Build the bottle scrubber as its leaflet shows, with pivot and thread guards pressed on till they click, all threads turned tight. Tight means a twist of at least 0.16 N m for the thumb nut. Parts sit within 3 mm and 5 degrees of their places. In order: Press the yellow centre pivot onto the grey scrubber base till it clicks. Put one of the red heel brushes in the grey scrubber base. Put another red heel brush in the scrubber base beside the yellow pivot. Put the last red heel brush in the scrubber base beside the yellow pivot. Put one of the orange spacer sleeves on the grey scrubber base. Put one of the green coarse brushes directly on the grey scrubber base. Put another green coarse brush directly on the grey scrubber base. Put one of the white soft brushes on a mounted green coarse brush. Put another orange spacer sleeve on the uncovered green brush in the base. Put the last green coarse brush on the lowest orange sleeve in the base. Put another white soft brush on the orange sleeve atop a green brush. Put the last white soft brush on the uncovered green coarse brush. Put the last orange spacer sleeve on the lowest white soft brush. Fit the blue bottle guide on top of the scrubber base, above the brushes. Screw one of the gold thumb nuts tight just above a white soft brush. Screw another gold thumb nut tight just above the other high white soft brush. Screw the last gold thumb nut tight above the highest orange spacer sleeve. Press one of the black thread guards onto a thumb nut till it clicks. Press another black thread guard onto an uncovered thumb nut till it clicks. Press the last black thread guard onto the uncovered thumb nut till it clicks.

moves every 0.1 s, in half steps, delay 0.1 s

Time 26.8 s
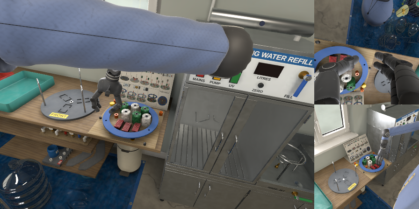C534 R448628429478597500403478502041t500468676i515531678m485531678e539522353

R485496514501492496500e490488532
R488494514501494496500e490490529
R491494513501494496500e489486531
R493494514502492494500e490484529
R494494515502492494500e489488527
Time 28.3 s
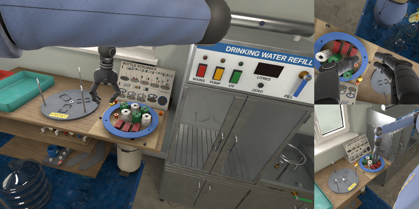C534 R445622441492600499402492485041t500468676i515531678m485531678e530509375

R502492508501496496500
R502492508501496496500
R503492507501498496500
R501492506501498496500
R501492506501498496500
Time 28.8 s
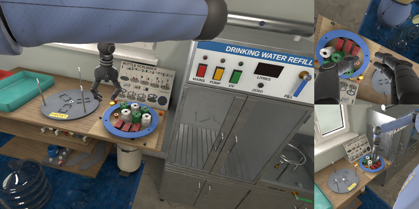C534 R446620443496600499402496482041t500468676i515531678m485531678e529508377

R501494506501498496500
R501496506501498496500e494464513
R501496503e492462512
R499494502499498497500
R500496500
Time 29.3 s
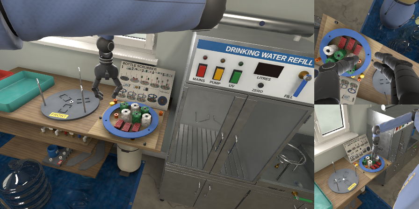C534 R447619445499600499402499480041t500468676i515531678m485531678e527503380

R502496501501500498500
R500498500
R498498499501500498500
hold
hold
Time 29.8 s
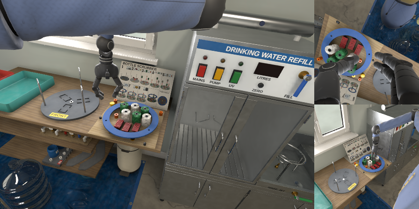C534 R448618446500600500402500480041t500468676i515531678m485531678e527502381

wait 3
R497502498
hold
hold
R497500501
R497498512500498500500
R493500529e484490523
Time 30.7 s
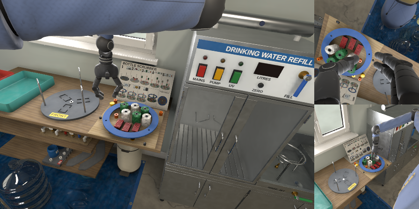C534 R448618446500600500402500480041t500468676i515531678m485531678e526502382

R489520553500496500500
R486540570501494498500
R486554575501494498500
R486558575502494501500
R486558575502494501500e459522554
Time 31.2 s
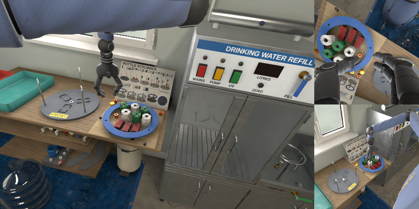C534 R445627464500600499403500475041t500468676i515531678m485531678e516506396

R486560575503494499500e455522556
R487560573503494499500e453526555
R487560573503494499500
R487560573503494499500
R487562573503494499500
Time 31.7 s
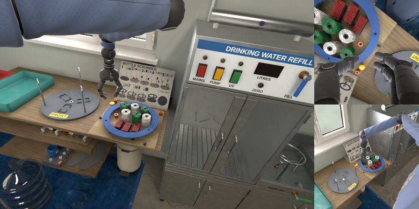C534 R442644485500600499405499469041t500468676i515531678m485531678e501513412

R487560573504494498500
R488560571504494498500e439534548
R488562567503494499500e439536543
R490558558503494499500e445538535
R493546536e460530524
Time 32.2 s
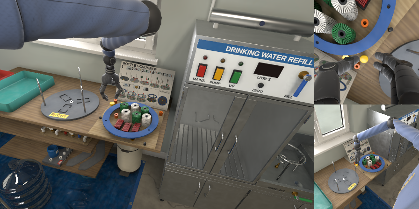C534 R439661505500600499407499464041t500468676i515531678m485531678e484523425

R496528517
R498514503
hold
R498500499
hold
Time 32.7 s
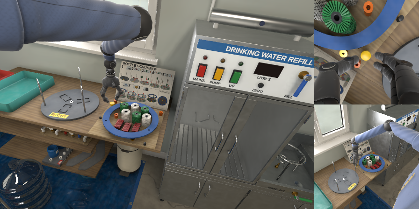C534 R438666509500600500407500463041t500468676i515531678m485531678e482526427

R498502499
R503516499
R507532500
R506538502
R500534500
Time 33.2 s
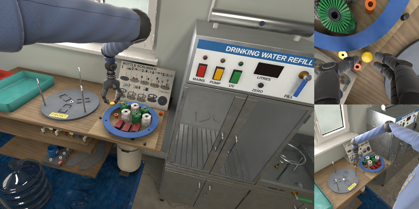C534 R439672509500600499407500463041t500468676i515531678m485531678e480530427

R498518499
R499504497
hold
Rt500503500i500496500m500496500
Rt500504500i500495500m500495500
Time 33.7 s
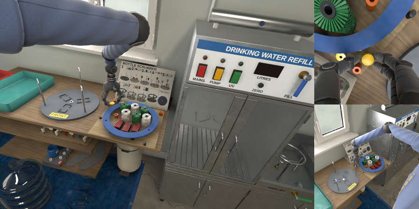C534 R439674509500600500407500463040t500468676i515531678m485531678e479531427

Ri500495500m500495500
Rt500504500i500495500m500495500
Rt500504500i500495500m500495500
Ri500495500m500495500
Rt500501500i500495500m500495500
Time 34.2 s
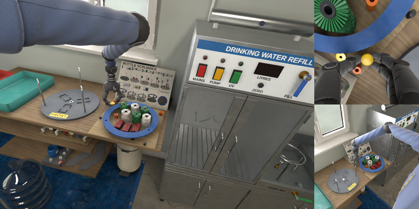C534 R439674509500600500407500463028t500473676i515523678m485523678e480531427

Rt500503499i500497499m500497499
Rt500511496i500493497m500493497
Rt500518493i500488495m500488495
Rt500519493i500487495m500487495
Ri500486495
Rm500487496
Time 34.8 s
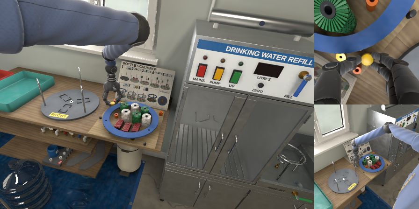C534 R439675509500600500407500463024t500475675i515522678m485522677e480531427

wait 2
R490482500
R474464502
R443462510
R413472514e450490531
R397482517e434496537
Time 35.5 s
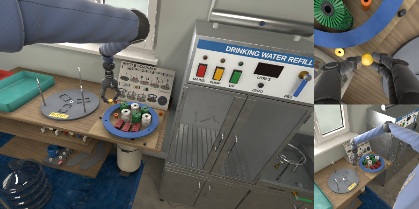C534 R431668511500600500407500463024t500476675i515522678m485522678e475528430

R394490518e430502535
R394494510
R395492506
R393492498
R394494489
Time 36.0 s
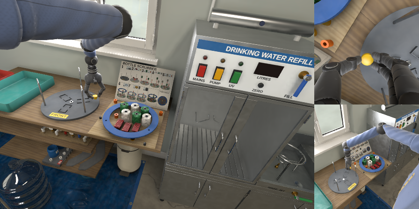C534 R402665515500600500407500463024t500476675i515522678m485522678e457529439

R396492478e445502521
R400492469e453498516
R404494464e458504512
R414500463e463508509
R440506471
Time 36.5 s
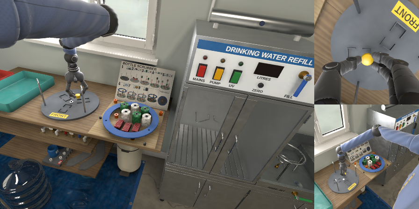C534 R374664508500600500407500463024t500476675i515522678m485522678e444530443

R464510483
R484508492
R495502497
hold
hold
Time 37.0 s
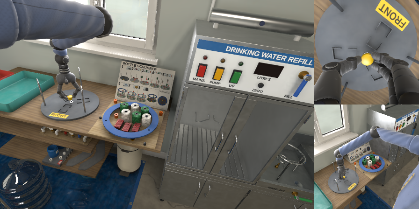C534 R367665505500600500407500463024t500476675i515522678m485522678e442532443

hold
R500504500
R501510503
R501512503
R501510503
R499510502
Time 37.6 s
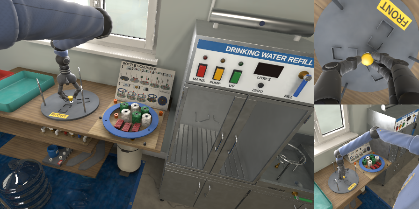C534 R368667506500600500407500463024t500476675i515522678m485522678e441533443

R497510498
R497510498
R498510499
R498510499
R497508498
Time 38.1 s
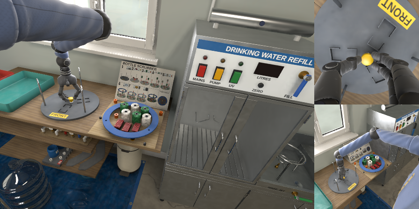C534 R368670506500600500407500463024t500476675i515522678m485522678e440535443

R497508498
R498508499
R499508497
hold
R498500499
hold
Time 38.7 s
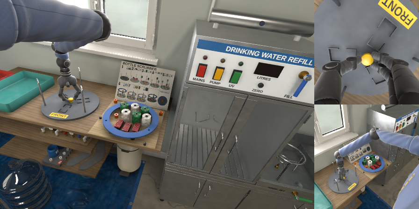C534 R368671506500600500407500463024t500476675i515522677m485522678e440535443

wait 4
R497504498
R497508498
R498512496
R498514496
R497512498
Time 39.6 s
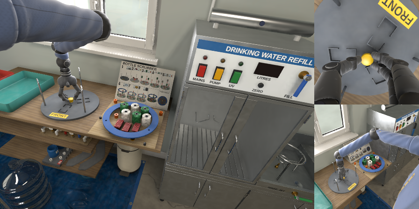C534 R368671506500600500407500463024t500475675i515522677m485521677e440536443

hold
hold
R498500499
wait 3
R498500499
hold
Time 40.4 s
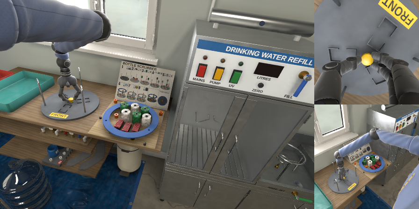C534 R368671506500600500407500463025t500475676i515522678m485522678e440536443

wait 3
Rt500509497i500493498m500493498
Rt500499500i500499500m500499500
Rt500498500i500501500m500501500
Rt500498500i500503500m500503500
Rt500497500i500504500m500504500
Rt500492500i500509500m500510500
Rt500486501i500517500m500517500
Ri500514500m500514500
hold
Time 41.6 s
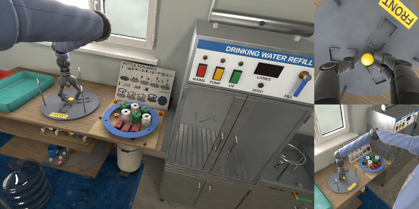C534 R368671506500600500407500463050t500463676i515535678m485535678e440536443

hold
hold
hold
R498492496
R497478498
R498452499t500505500i500495500m500495500
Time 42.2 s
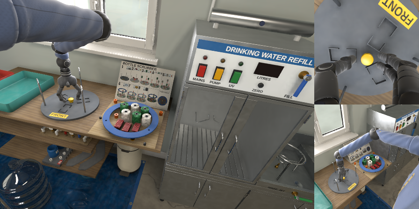C534 R368670506500600500407500463060t500459677i515541678m485540678e440534443

R498424499
R518420505500502500500t500505500
R553438519500506500500t500505500i500495500m500495500
R577466528498510499500i500495500e541474489
R590486532498512499500t500505499i500497500e539486488
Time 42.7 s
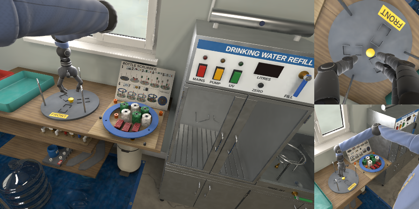C534 R376652509500600501406500466047t500465677i515535678m485535678e450524442

R594498522498512499500t500501500i500498500m500498500e544494484
R598500506500512500500e558492479
R597500486500512500500
R595500470500514500500t500499500
R591500458500514500500
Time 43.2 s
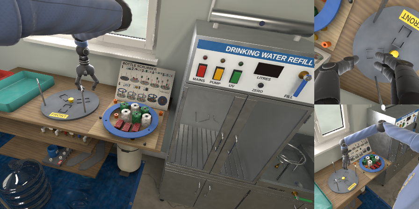C534 R402651511500600500403500477043t500467677i515532678m485532678e469522434

R587500450500512500500
R584500443500512500500
R580500438500510500500e577492451
R580500438498510499500
R580500438498512499500
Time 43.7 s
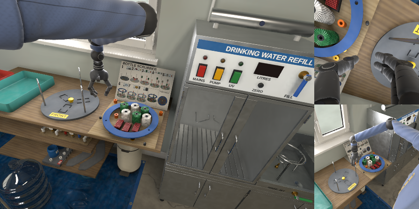C534 R427651496500600500401500488043t500466677i515532678m485532678e492521420

R580502438500512500500
R580500438500512500500
R580500438498512499500e564492437
R579500440498512499500e559492438
R581500441500510500500e560490432
